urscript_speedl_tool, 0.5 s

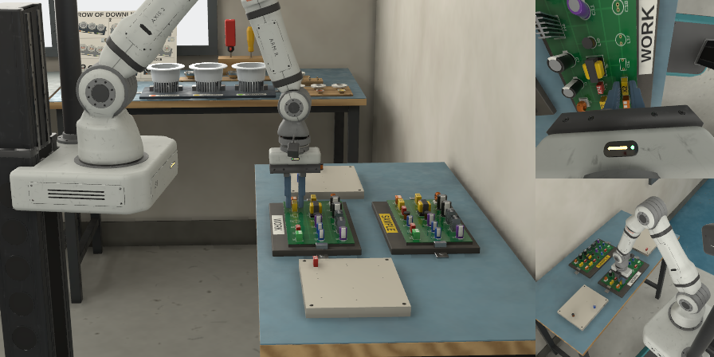R 56 638 1896, 0 100 0, -100 0 -3, 17. Base. Camera 680, 0 29 96, 100 1 0

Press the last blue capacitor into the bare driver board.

speedl(in_tool([-0.044, -0.004, -0.081, 0.00, 0.00, 0.00]), a=5)
rq_move(216)
set_base([0.000, 0.000, 0.000])
